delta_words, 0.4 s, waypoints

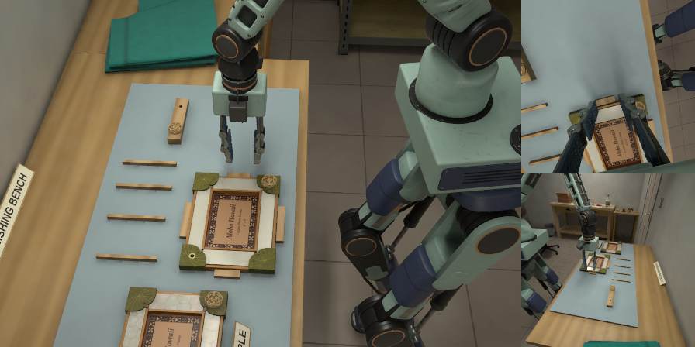R -45 958 932, 0 100 0, 100 0 -7, 43. Base. Camera 1037, -1 74 67, 100 1 0

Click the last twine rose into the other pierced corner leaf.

R left 129 up 1 away 100 tipaway 0 B500500500
